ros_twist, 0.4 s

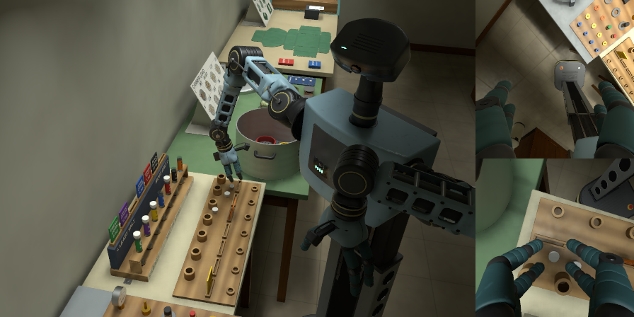R 18 -557 92, -25 15 -96, 51 86 0, 30, tips 19 -23 131, 19 23 131, -19 23 131, -19 -23 131. L 349 216 526, 0 0 -100, 0 -100 0, 112, tips 19 66 131, 19 -66 131, -19 -66 131, -19 66 131. Base. Camera 853 563 1189, -49 -64 -59, -81 59 2

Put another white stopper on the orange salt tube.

right_twist: {linear: {x: -0.002, y: 0.000, z: -0.019}, angular: {x: 0.00, y: 0.00, z: 0.00}}
right_gripper: {position: 0.030}
right_thumb: {thumb_x: 0.000, thumb_y: 0.000, thumb_z: 0.000}
right_index: {index_x: 0.000, index_y: 0.000, index_z: 0.000}
right_middle: {middle_x: 0.000, middle_y: 0.000, middle_z: 0.000}
right_ring: {ring_x: 0.000, ring_y: 0.000, ring_z: 0.000}
left_twist: {linear: {x: 0.001, y: -0.001, z: 0.000}, angular: {x: 0.00, y: 0.00, z: 0.00}}
left_gripper: {position: 0.112}
left_thumb: {thumb_x: 0.000, thumb_y: 0.000, thumb_z: 0.000}
left_index: {index_x: 0.000, index_y: 0.000, index_z: 0.000}
left_middle: {middle_x: 0.000, middle_y: 0.000, middle_z: 0.000}
left_ring: {ring_x: 0.000, ring_y: 0.000, ring_z: 0.000}
cmd_vel: {linear: {x: 0.000, y: 0.000}, angular: {z: 0.000}}
